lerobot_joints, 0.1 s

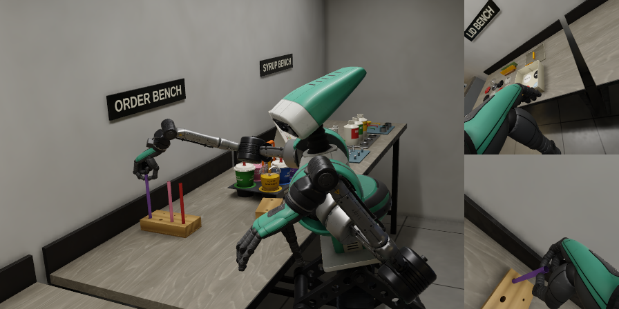R joints 94 37 -59 73 -130 86 -137, 699 -255 188, 0 0 -100, 96 -26 0, 3, tips 18 32 106, 18 56 108, 7 44 73, -10 40 65, -21 39 58. L joints -44 46 113 121 103 -106 -11, 196 521 260, 0 0 -100, -100 0 0, 96, tips 15 12 123, 21 -106 124, 4 -106 125, -13 -107 122, -28 -104 102. Torso joints 175. Base. Camera 133 1493 751, 13 -96 -26, -99 -12 -5
{"right_j1.pos": 94.1, "right_j2.pos": 37.2, "right_j3.pos": -59.4, "right_j4.pos": 73.2, "right_j5.pos": -130.4, "right_j6.pos": 85.6, "right_j7.pos": -137.5, "right_grip.pos": 3, "right_thumb_x.pos": 17.6, "right_thumb_y.pos": 32.0, "right_thumb_z.pos": 106.4, "right_index_x.pos": 18.5, "right_index_y.pos": 56.3, "right_index_z.pos": 108.4, "right_middle_x.pos": 6.5, "right_middle_y.pos": 43.9, "right_middle_z.pos": 72.7, "right_ring_x.pos": -9.5, "right_ring_y.pos": 40.2, "right_ring_z.pos": 64.8, "right_little_x.pos": -21.4, "right_little_y.pos": 39.2, "right_little_z.pos": 58.4, "left_j1.pos": -44.3, "left_j2.pos": 45.6, "left_j3.pos": 113.4, "left_j4.pos": 121.0, "left_j5.pos": 103.4, "left_j6.pos": -106.4, "left_j7.pos": -10.8, "left_grip.pos": 100, "left_thumb_x.pos": 15.1, "left_thumb_y.pos": 12.0, "left_thumb_z.pos": 123.1, "left_index_x.pos": 21.1, "left_index_y.pos": -105.7, "left_index_z.pos": 124.2, "left_middle_x.pos": 4.0, "left_middle_y.pos": -106.2, "left_middle_z.pos": 125.3, "left_ring_x.pos": -12.6, "left_ring_y.pos": -106.9, "left_ring_z.pos": 121.5, "left_little_x.pos": -28.1, "left_little_y.pos": -104.4, "left_little_z.pos": 102.2, "t1.pos": 175.5, "forward.pos": 0.0, "left.pos": 0.0, "turn_left.pos": 0.0}

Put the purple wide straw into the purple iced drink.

{"right_j1.pos": 97.6, "right_j2.pos": 38.0, "right_j3.pos": -58.4, "right_j4.pos": 73.4, "right_j5.pos": -129.0, "right_j6.pos": 89.5, "right_j7.pos": -138.3, "right_grip.pos": 3, "right_thumb_x.pos": 17.7, "right_thumb_y.pos": 31.7, "right_thumb_z.pos": 105.8, "right_index_x.pos": 18.5, "right_index_y.pos": 56.1, "right_index_z.pos": 107.7, "right_middle_x.pos": 6.5, "right_middle_y.pos": 43.8, "right_middle_z.pos": 73.1, "right_ring_x.pos": -9.6, "right_ring_y.pos": 40.4, "right_ring_z.pos": 65.2, "right_little_x.pos": -20.9, "right_little_y.pos": 39.3, "right_little_z.pos": 58.9, "left_j1.pos": -44.3, "left_j2.pos": 45.6, "left_j3.pos": 113.5, "left_j4.pos": 121.1, "left_j5.pos": 103.4, "left_j6.pos": -106.4, "left_j7.pos": -10.8, "left_grip.pos": 100, "left_thumb_x.pos": 15.1, "left_thumb_y.pos": 12.0, "left_thumb_z.pos": 123.1, "left_index_x.pos": 21.1, "left_index_y.pos": -105.7, "left_index_z.pos": 124.2, "left_middle_x.pos": 4.0, "left_middle_y.pos": -106.2, "left_middle_z.pos": 125.3, "left_ring_x.pos": -12.6, "left_ring_y.pos": -106.9, "left_ring_z.pos": 121.5, "left_little_x.pos": -28.1, "left_little_y.pos": -104.4, "left_little_z.pos": 102.2, "t1.pos": 175.5, "forward.pos": 0.1, "left.pos": -0.1, "turn_left.pos": 0.0}
